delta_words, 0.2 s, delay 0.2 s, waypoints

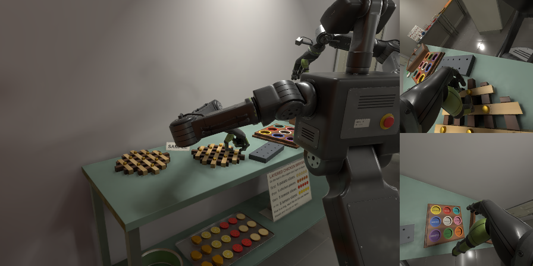R 476 156 1261, 0 100 1, -22 -1 98, 96, tips 15 -12 123, 21 106 124, 4 106 125, -13 107 122, -28 104 102. L 160 454 1079, -1 100 0, -99 -1 -11, 14, tips 18 -27 106, 17 -67 107, 7 -43 74, -10 -40 66, -22 -38 59. Base. Camera 484, 0 32 95, 100 0 0

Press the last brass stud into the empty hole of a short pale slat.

R away 1 tipaway 0t500500500 L down 9 tipaway 0 open 1t499500499i500500500m500500500r500500499l500500500 B500500500
